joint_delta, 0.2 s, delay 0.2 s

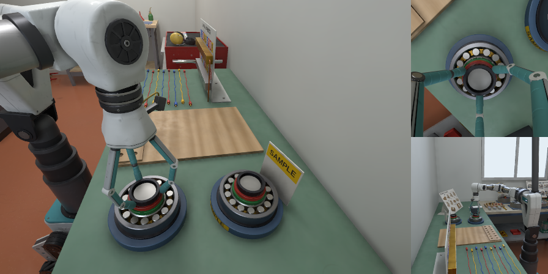R joints 101 75 -87 128 97 -96 112, 469 -349 934, 0 0 -100, 51 -86 0, 58, tips 0 -35 198, 32 15 199, -31 18 199. Torso joints 284. Base. Camera 577 -606 1270, 5 80 -60, 100 -4 3

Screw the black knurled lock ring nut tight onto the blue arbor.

R513497512494517481509505t500497500i503502500m498501500 B500500500
